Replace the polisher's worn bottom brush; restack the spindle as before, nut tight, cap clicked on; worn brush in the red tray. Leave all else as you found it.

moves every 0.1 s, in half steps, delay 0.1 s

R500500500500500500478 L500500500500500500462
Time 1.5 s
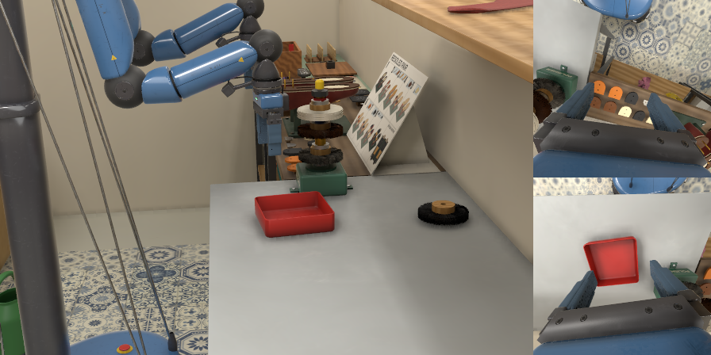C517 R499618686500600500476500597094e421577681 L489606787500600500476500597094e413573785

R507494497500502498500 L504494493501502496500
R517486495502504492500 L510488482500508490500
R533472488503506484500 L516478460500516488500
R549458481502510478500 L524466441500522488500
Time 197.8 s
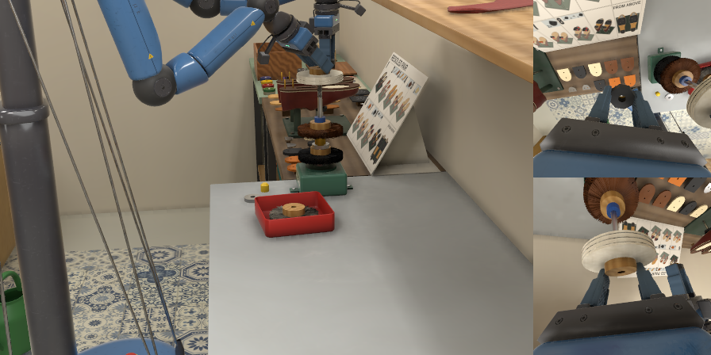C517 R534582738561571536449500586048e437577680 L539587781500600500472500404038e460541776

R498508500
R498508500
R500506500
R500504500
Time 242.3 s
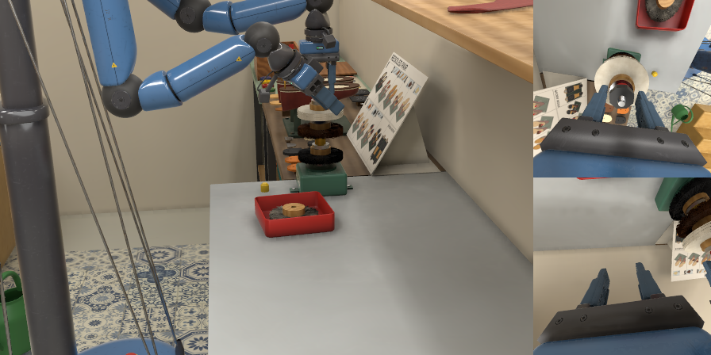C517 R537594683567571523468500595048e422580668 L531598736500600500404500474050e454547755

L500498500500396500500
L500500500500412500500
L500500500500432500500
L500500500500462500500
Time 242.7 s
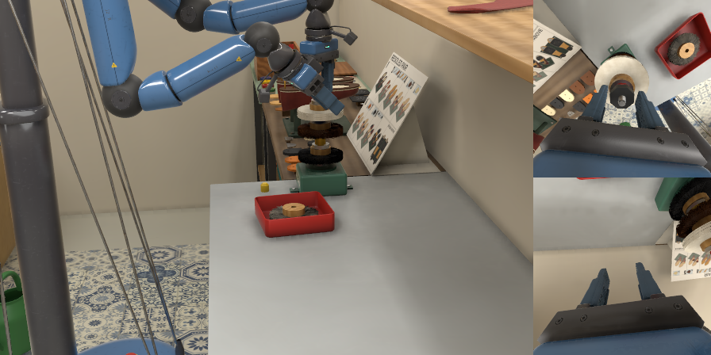C517 R537594683567571523468500595048e422580668 L531597736500600500441500419050e454547755

hold
hold
L498498500500500500460
L498498500500500500460
L500500500500500500460
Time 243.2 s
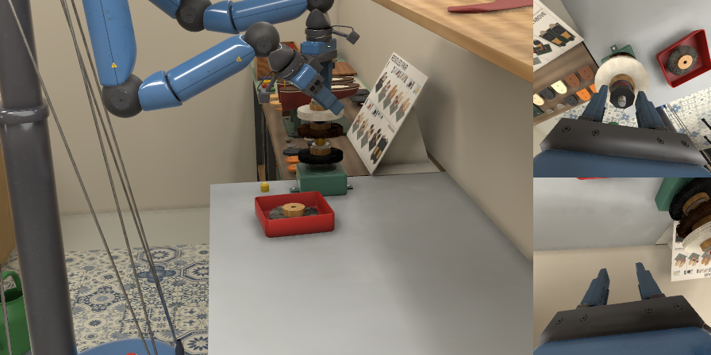C517 R537594683567571523468500595048e422580668 L531597736500600500445500416050e454547755

L500500500500500498460
L500500500500500498490
L500500500500500500490
L500500500500500500490
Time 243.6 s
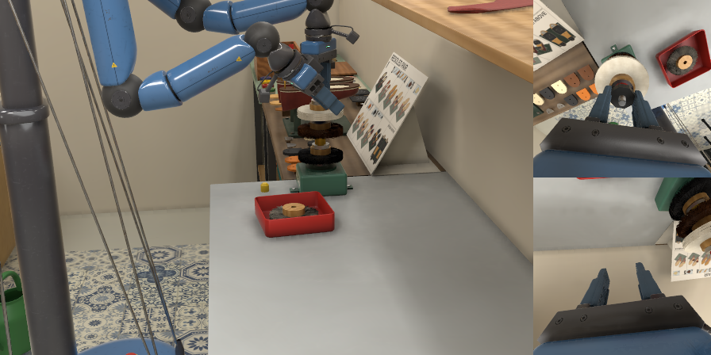C517 R537594683567571523468500595048e422580668 L531597736500600500445500416038e454547755

hold
hold
hold
hold
R500500500
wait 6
L500502500500528500500
L500502500500558500500
L500502500500582500500
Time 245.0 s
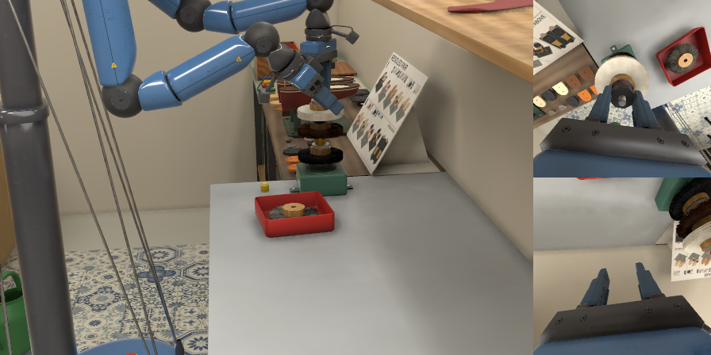C517 R537594683567571523468500595048e422580668 L531597736500600500434500425038e454547755

L500502500500600500500
L500502500500606500500
L498502500500608500500
L498502500500610500500
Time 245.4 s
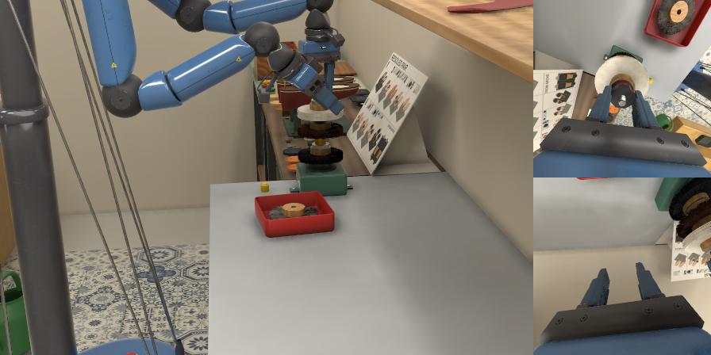C517 R537594683567571523468500595048e422580668 L531597736500600500400500491038e454547755

L498502500500610500500
L498502500500608500500
L498502500500608500500
L498502500500610500500
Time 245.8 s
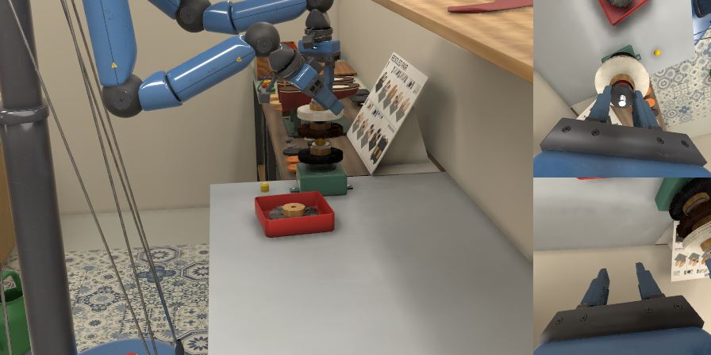C517 R537594683567571523468500595048e422580668 L531597736500600500426500568038e454547755

L498502500500610500500
L498502502500608500500
L498502502500608500500
L498502502500608500500
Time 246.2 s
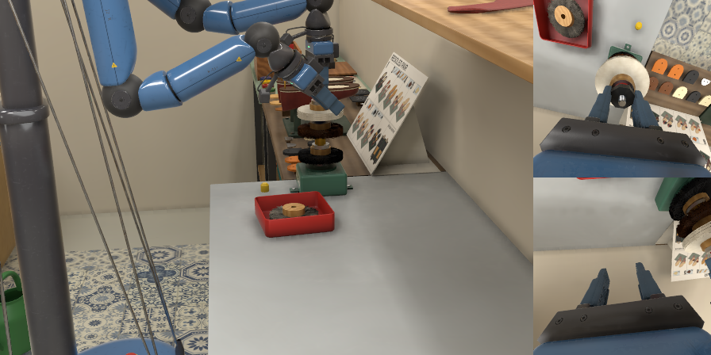C517 R537594683567571523468500595048e422580668 L531598736500600500501500600038e454547755

L498502502500608500500
L498502502500610500500
L498502502500610500500
L498502502500608500500
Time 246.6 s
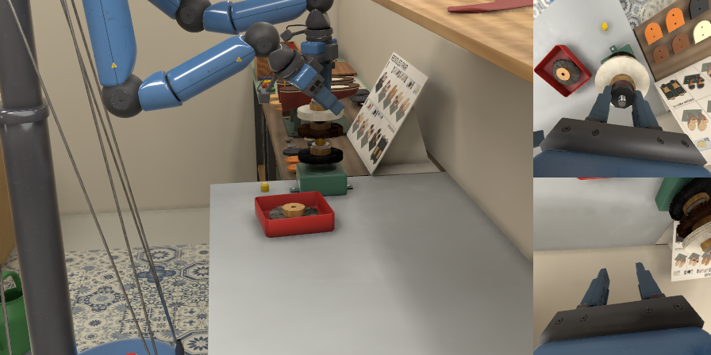C517 R537594683567571523468500595048e422580668 L531598736500600500575500566038e454547755

L498502502500608500500
L498502502500610500500
L498502502500610500500
L498502502500608500500
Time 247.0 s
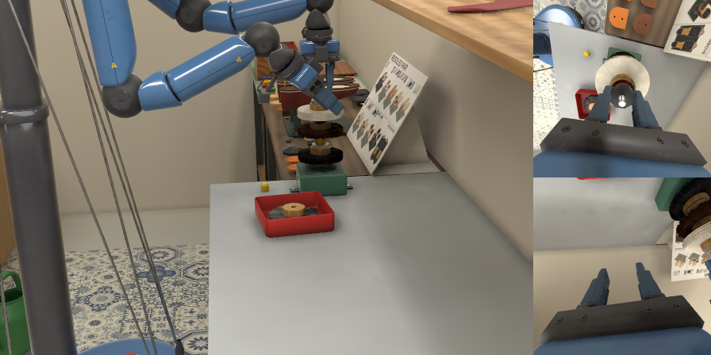C517 R537594683567571523468500595048e422580668 L531598736500600500599500488038e454547755

L500502502500608500500
L500502502500608500500
L500502502500606500500
L500502502500590500500
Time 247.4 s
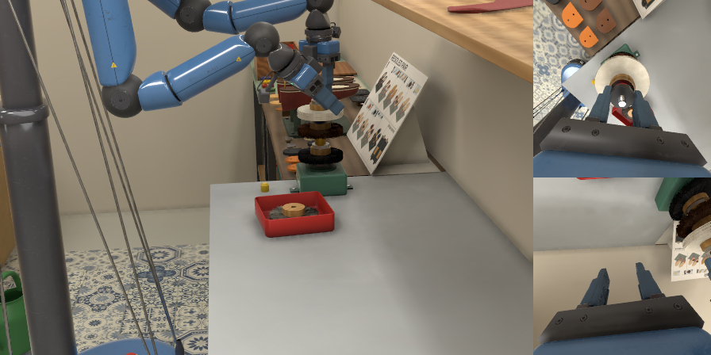C517 R537594683567571523468500595048e422580668 L531598736500600500559500419038e454547755

L500502502500568500512
L500502502500536500500
L500502502500512500500
hold
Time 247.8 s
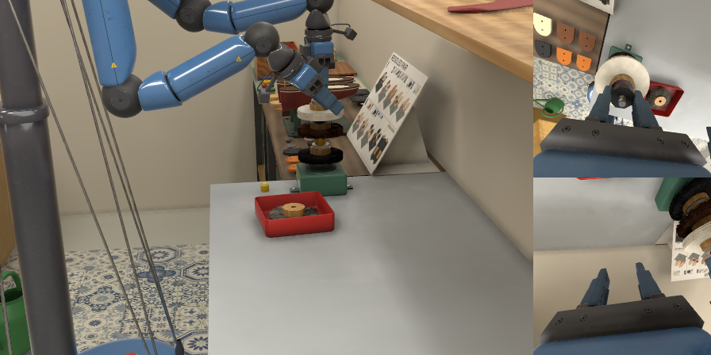C517 R537594683567571523468500595048e422580668 L531598736500600500520500402038e454547755

hold
hold
hold
hold
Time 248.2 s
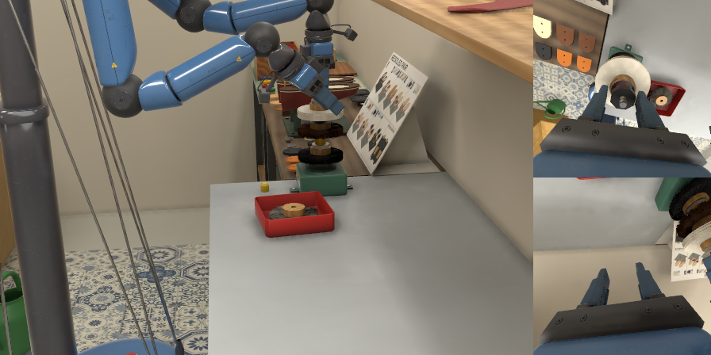C517 R537594683567571523468500595048e422580668 L531598736500600500520500402050e454547755

hold
hold
L500498500
hold
L498498500
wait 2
L500498500500472500500
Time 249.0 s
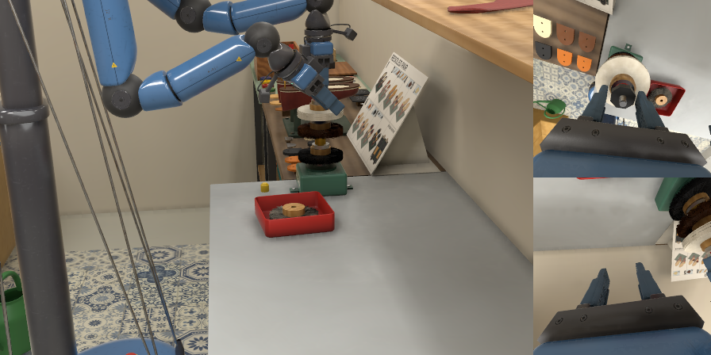C517 R537594683567571523468500595048e422580668 L531598736500600500520500402050e454547755

L500498500500442500500
L500500500500418500500
L500500500500402500500
L500500500500394500500
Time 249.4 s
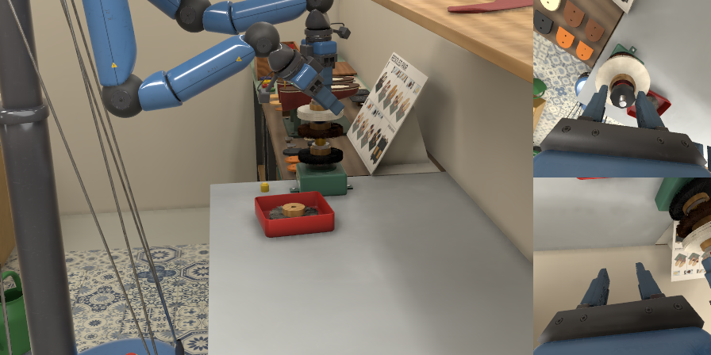C517 R537594683567571523468500595048e422580668 L531598736500600500564500423050e454547755

L500500500500392500500
L500500500500392500500
L500498500500392500500
L500498500502390500500
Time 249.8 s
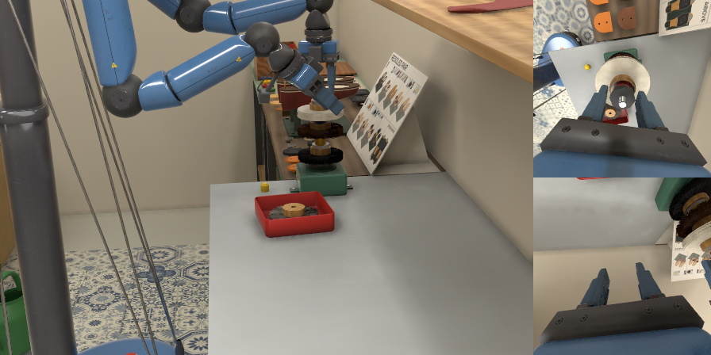C517 R537594683567571523468500595048e422580668 L531598736500600500600500495050e454547755

L498500500500390500500
L498500500500392500500
L500500500500392500500
L500498500500392500500
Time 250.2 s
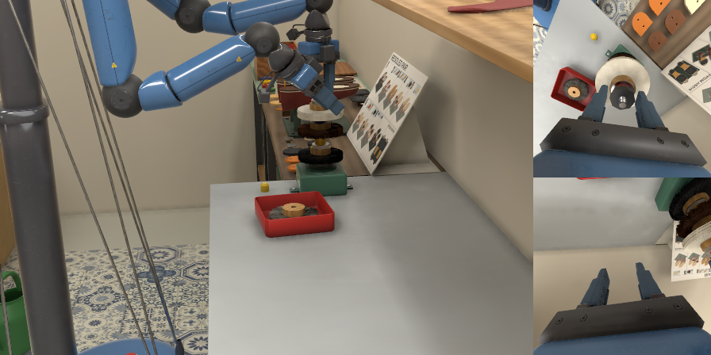C517 R537594683567571523468500595048e422580668 L531598736500600500570500571050e454547755

L500498500500392500500
L500500500500390500500
L500500500500392500500
L500500500500392500500
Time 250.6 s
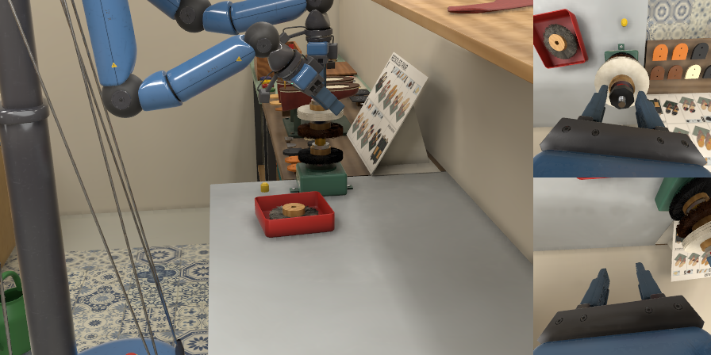C517 R537594683567571523468500595048e422580668 L531598736500600500494500600050e454547755

L500498500500392500500
L498498500500392500500
L498500500500392500500
L500500500500390500500
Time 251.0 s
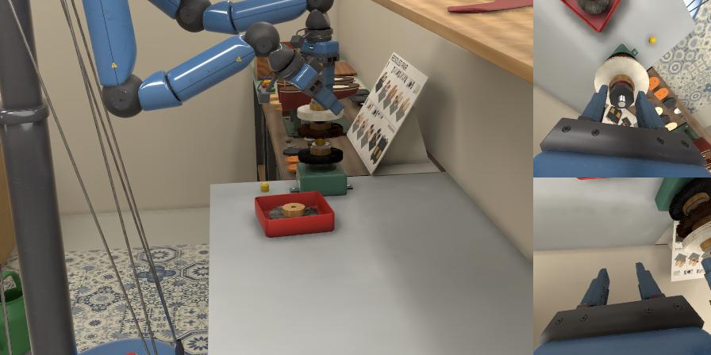C517 R537594683567571523468500595048e422580668 L531598736500600500422500563050e454547755

L500500500500392500500
L500500500500392500500
L498500500500390500500
L500498500500390498500
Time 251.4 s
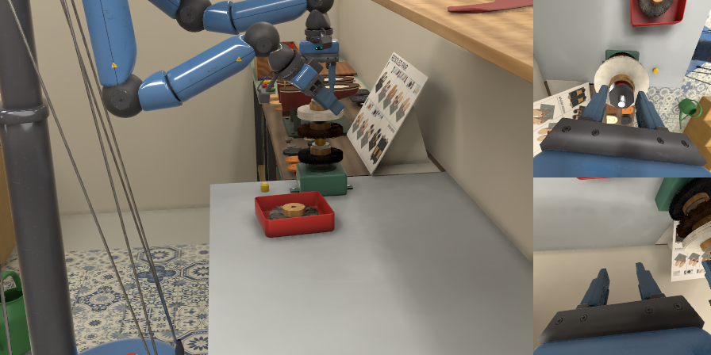C517 R537594683567571523468500595048e422580668 L531598736500600500401500484050e454547755

L500500500500396498500
L500500500500412500500
L498498500500432500500
L500498500500462500500
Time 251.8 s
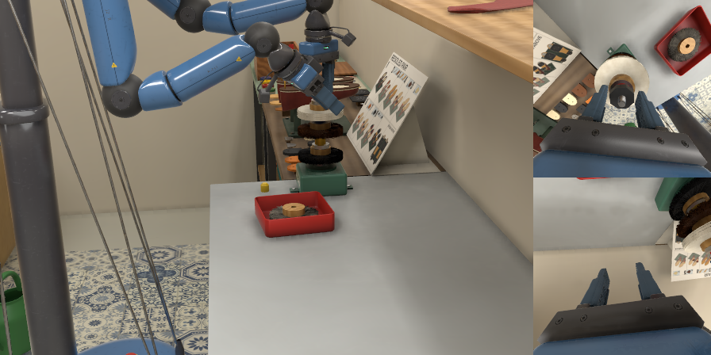C517 R537594683567571523468500595048e422580668 L531598736500600500437500423050e454547755

hold
hold
L498500500500502500460
L498500500500500500460
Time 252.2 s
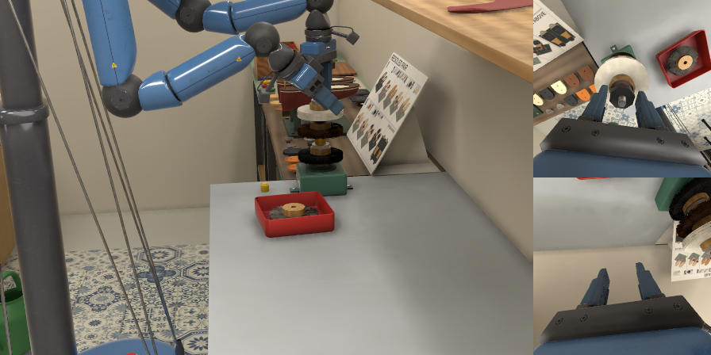C517 R537594683567571523468500595048e422580668 L531598736500600500445500416050e454547755

L500498500500500500460
L500498500
L500498500500500500462
hold
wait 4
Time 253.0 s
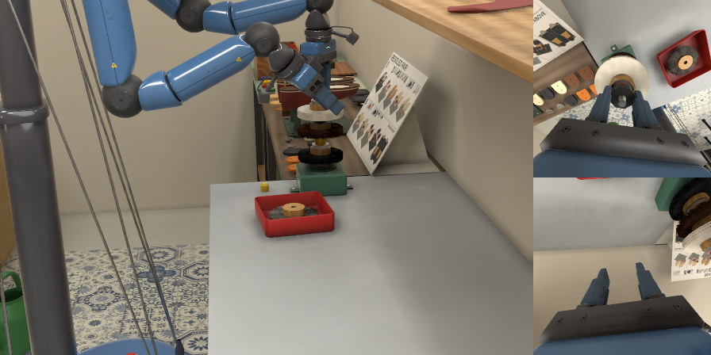C517 R537594683567571523468500595048e422580668 L531598736500600500445500416038e454547755

L500498500500528500500
L500498500500558500500
L498498500500580500500
L498498500500598500500
